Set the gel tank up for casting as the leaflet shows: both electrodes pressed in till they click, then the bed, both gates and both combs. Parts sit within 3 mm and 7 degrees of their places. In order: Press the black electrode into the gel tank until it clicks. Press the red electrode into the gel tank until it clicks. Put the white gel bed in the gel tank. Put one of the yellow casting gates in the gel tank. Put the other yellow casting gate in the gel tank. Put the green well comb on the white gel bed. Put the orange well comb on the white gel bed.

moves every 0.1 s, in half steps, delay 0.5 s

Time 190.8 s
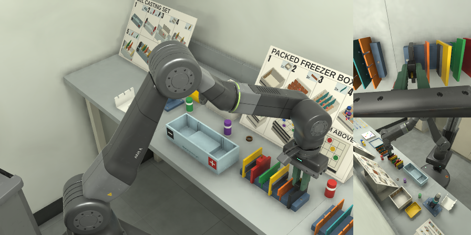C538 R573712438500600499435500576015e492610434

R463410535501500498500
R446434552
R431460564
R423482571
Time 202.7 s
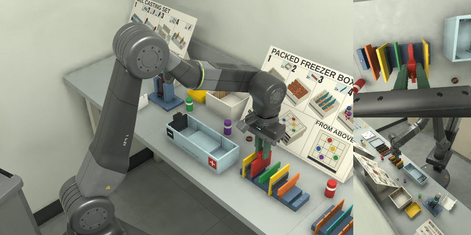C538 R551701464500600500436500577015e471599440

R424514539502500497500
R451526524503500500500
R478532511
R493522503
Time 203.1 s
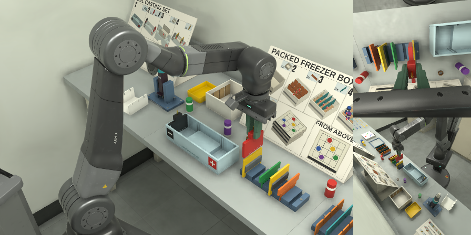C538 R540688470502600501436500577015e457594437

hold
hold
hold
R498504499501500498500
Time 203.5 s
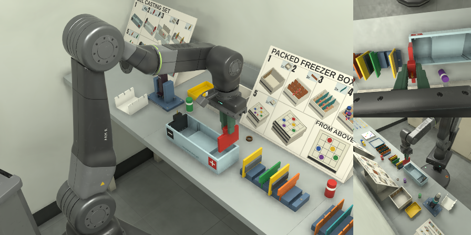C538 R526692477505600503436501577015e451592436

R498510499500500497500
R498510499
R498510499
R497508498
R495506497
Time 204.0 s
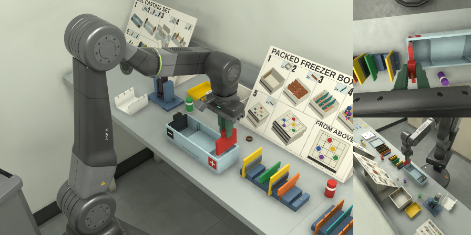C538 R526694478504600503436500577015e451592436

R498506499499500502500
R502512501497500505500
R503528502495500507500
R502540501497500505500
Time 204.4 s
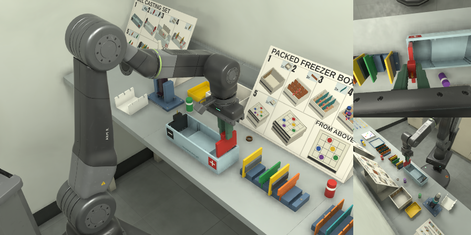C538 R526697477505600503436501577015e452593437

R500546500
R500542500
R498530499
R498518499
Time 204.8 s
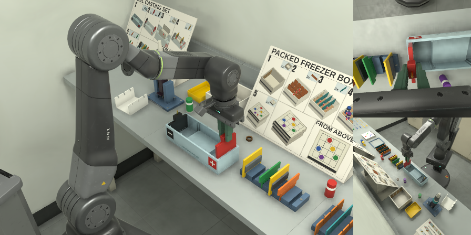C538 R526700478503600501436501577015e455594440

R498512499
R500510500
R498510499498500499500
hold
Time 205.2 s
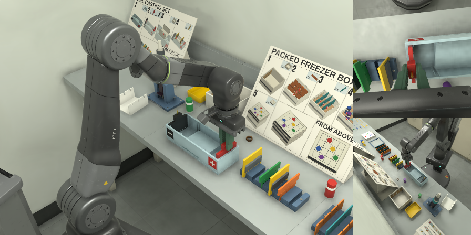C538 R526709478501600500436500577015e459596443

hold
R498508499
R498504499500500500514
R498504499500500500511
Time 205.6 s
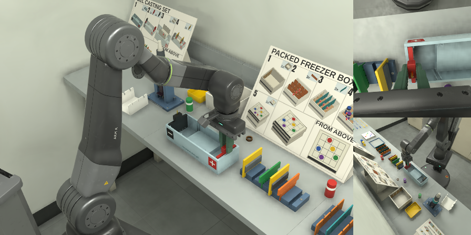C538 R526711478501600500436500577015e460596444

hold
hold
hold
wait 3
R498478499
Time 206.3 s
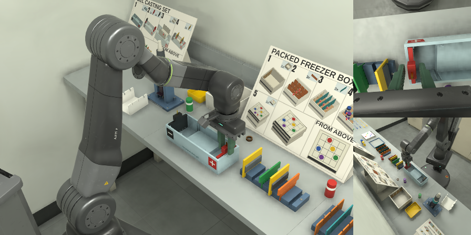C538 R526711478500600500436500577026e460597444

R497454500501500498540
R490436508501500498540
R480432518498500499540
R461454541498498499540
R441482563500498500540
R429496577499498502538
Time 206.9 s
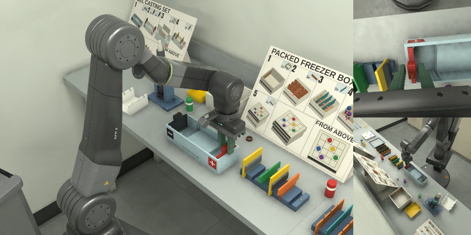C538 R526708478501600500436500577026e458595442

R425498579500496503500
R425500579502496501500
R427500579
R426500580500496500500
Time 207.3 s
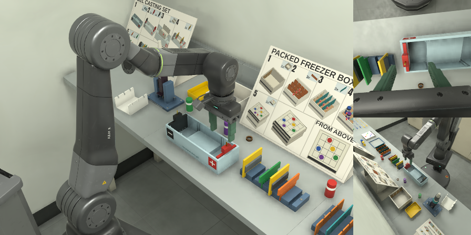C538 R520697485502600500435501576083e451593441

R426500580
R425502579502496501500
R425500579
R427500579502496501500
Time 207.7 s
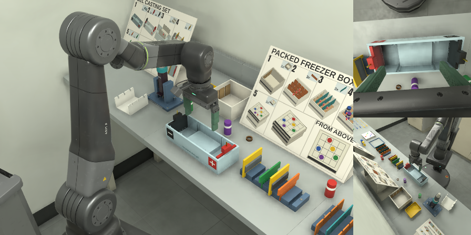C538 R504697502502600500434501575110e446593445

R427500579
R427500579502496501500
R427500579
R427500579500496503500
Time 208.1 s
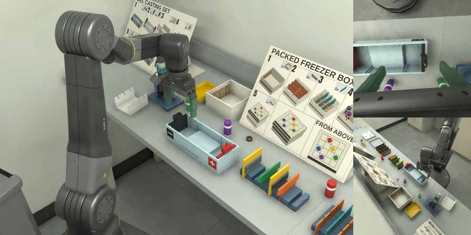C538 R488697520502600499431502573110e442595453

R426500577
R426500577502496501500
R427502579
R429510577500496500500
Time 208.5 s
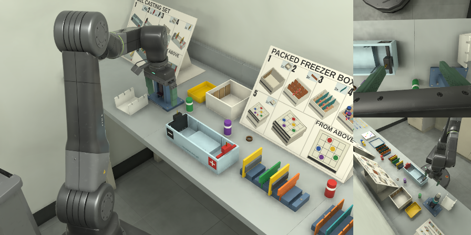C538 R472697538502600500430501571110e438599463

R432524572
R448548556502498501500
R465568539502498501500
R482562519502498501500
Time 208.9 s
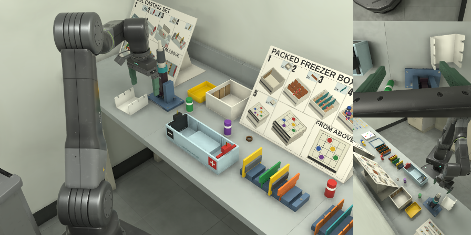C538 R456697556501600500428501569110e432605474

R494546505
R500522497
hold
hold
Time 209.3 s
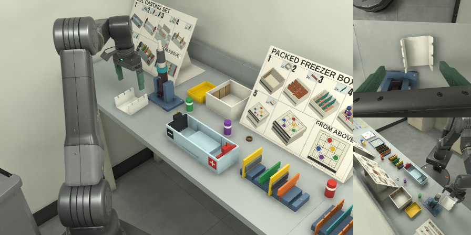C538 R442706570501600499426501568110e427614487

hold
hold
R502498497
R503498495
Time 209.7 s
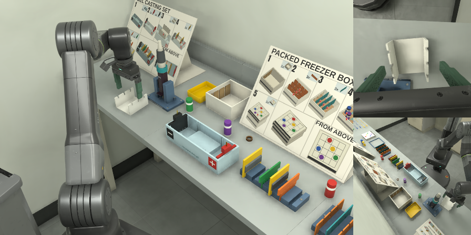C538 R441714572501600499426501567110e427616489

R503498495
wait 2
R503510495
R504520491502500501500
R503522492
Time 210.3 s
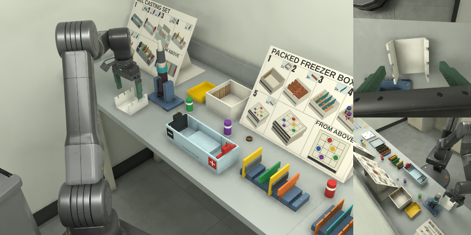C538 R441714572501600500426501567110e427615489

R502518497
R501512498
hold
hold
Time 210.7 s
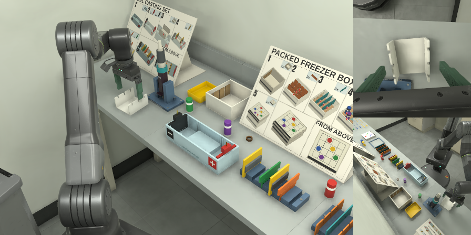C538 R442716571501600500426501567110e427616489

R500496497500500500460
R500498497500500500460
R501498498500500500460
R502498497500500500460
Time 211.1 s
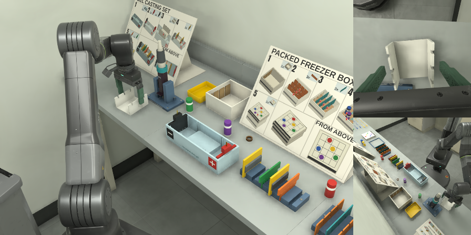C538 R442719571500600500426500567110e427617490

R501498498500500500460
R500498497500500500490
R500498497500500500490
R500498497500500500490
R501498498
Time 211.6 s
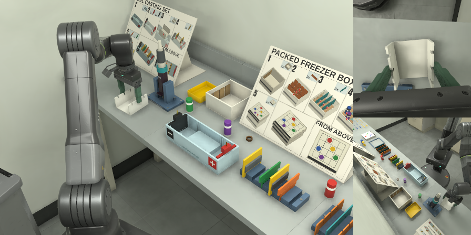C538 R442719571500600500426500567083e427617490

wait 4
R501478496
R501452496
R506422492500494500500
R513406485500486500500
R523404475500476500500
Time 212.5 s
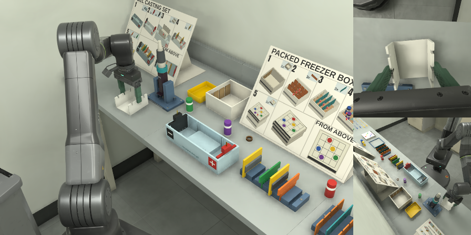C538 R442719571500600500426500567083e427617490

R532416461498466499500
R545432451500462497500
R553448442500462497500
R558466435498464499500
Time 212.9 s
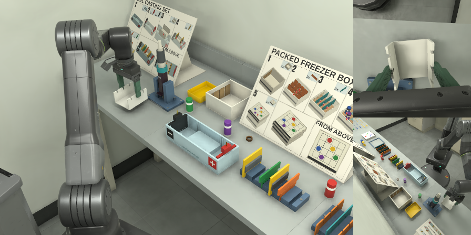C538 R443707570500600500424500565083e428611484

R561480431497464498500
R564488430498462496500
R564494430500462497500
R565498428500462497500
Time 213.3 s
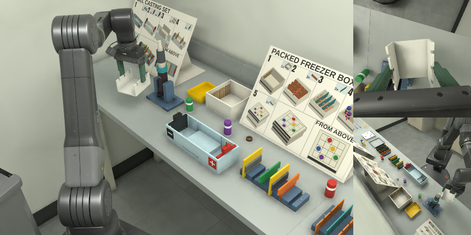C538 R451691561501600500410501543083e431604473

R563498427500464497500
R562498429500464497500
R564498430500462497500
R564498430500462497500
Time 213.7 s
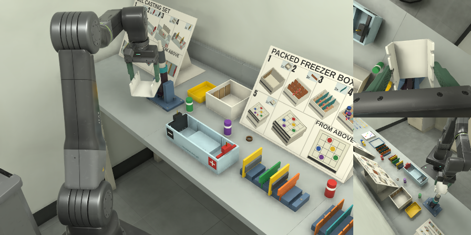C538 R464687546503600500401503516083e436598462

R562498429500462497500
R561498431500462497500
R561498431500464497500
R563500432501464498500
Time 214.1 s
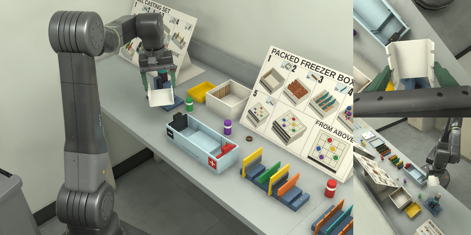C538 R478687531504600501401504487083e439594452

R563508432501464498500
R554530440500470497500
R542552451500476497500
R524556473
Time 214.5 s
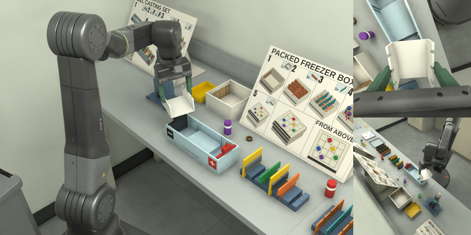C538 R492687516505600502409506459083e441592443

R508544489500496500500
R501524496
hold
hold
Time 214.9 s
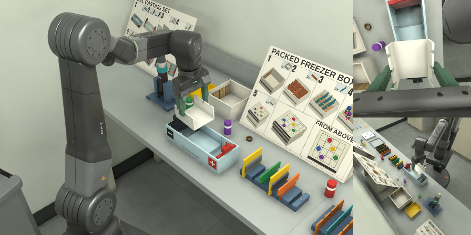C538 R505692502505600504422507438083e445592441

hold
hold
hold
R497498500
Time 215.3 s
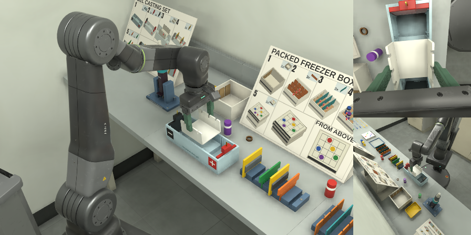C538 R507700500505600505424507435083e447593443

hold
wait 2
R498506499
R498512499501500498500
R500512500
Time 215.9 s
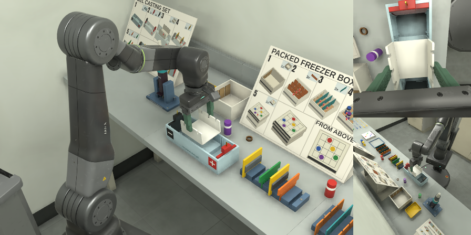C538 R507700500505600505424507435083e447593443

R498510499
R495508497
R496508495
R500508497496500502500
R502514501493500507500
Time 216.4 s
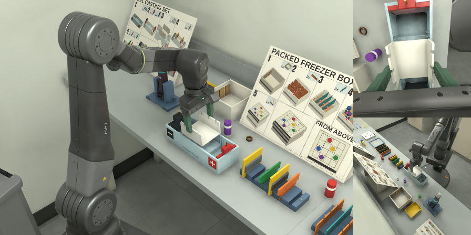C538 R507702500506600505424508435083e447593444

R500530503494500508500
R502542501497500505500
R502532501498500503500
R500516500
